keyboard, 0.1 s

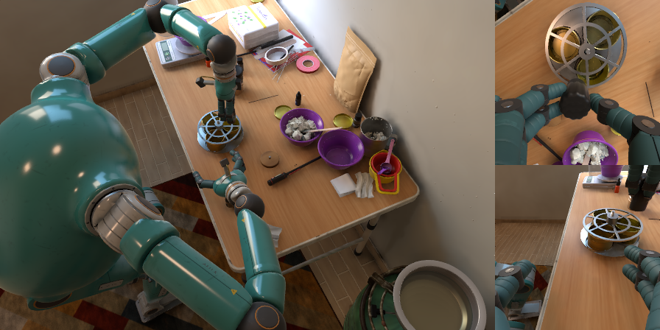R -138 928 606, -43 42 80, 88 -1 47, 103, tips 0 -61 145, 12 60 147, -12 60 147. L -98 885 772, 0 100 1, 17 -1 99, 22, tips 0 19 144, 12 -20 146, -12 -20 146. Base. Camera 1030, -4 84 55, 100 5 0

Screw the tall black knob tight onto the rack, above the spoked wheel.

R> d6 w16 i1 e1 l1 L> a7 r3 w5 q4 x15
